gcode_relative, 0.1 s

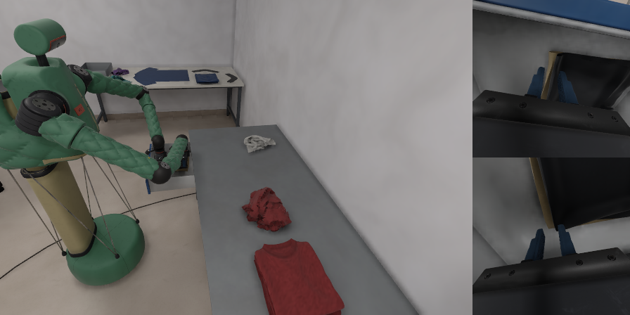R 643 186 703, 0 0 -100, 6 100 0, 26. L 481 192 703, 0 -1 -100, 7 100 -1, 26. Base. Camera 655 -1284 1814, 21 78 -58, 97 -22 5

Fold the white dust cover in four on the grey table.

T1 G91 G1 X-0.1 Y-1.7 Z16.3
T2 G91 G1 X-0.2 Y-1.9 Z16.3
M100 (base) 0.0 0.1 0.1
